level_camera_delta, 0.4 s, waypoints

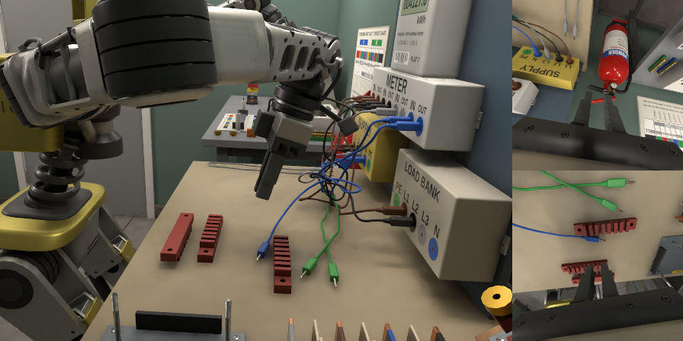R 20 217 557, -29 96 -3, 11 0 -99, 13. L 130 68 1096, 64 77 -2, 4 0 100, 21. Base. Camera 334, 1 32 95, 100 -4 0

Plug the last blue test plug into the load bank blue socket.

R498534491496443511500 L500500500 B500500500
